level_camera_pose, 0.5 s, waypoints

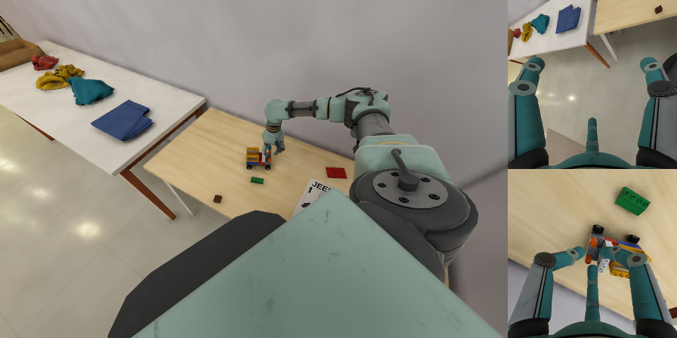R 83 631 546, 2 100 3, -96 1 29, 27, tips 0 -22 146, 18 11 146, -19 11 147. L -565 261 -73, -9 66 74, 99 12 1, 142, tips 0 82 147, 71 -41 147, -71 -41 147. Base. Head -35 55. Camera 756, 0 82 58, 100 0 0
R521658386502600503404501529027t500500500i500500500m500500500 L359565232491566574599512501142t500500500i500500500m500500500 B500500500 E500500

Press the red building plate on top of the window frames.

R521658387503600502404502529104t500454505i542524505m459524504
